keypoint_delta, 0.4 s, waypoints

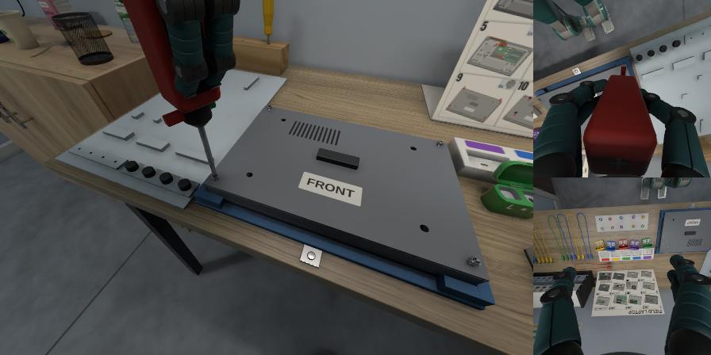R 469 -247 49, 0 100 0, -93 0 37, 126, tips 0 -75 146, 12 74 147, -12 74 147. L -70 58 176, 1 100 -1, -70 1 71, 35, tips 0 26 144, 12 -26 146, -12 -26 146. Base. Head 22 49. Camera 237, 0 75 66, 100 0 0

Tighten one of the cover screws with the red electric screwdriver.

R500499500500501501500501501 L500502500510500488489500509t500456474i500539481m500539481 B501500500
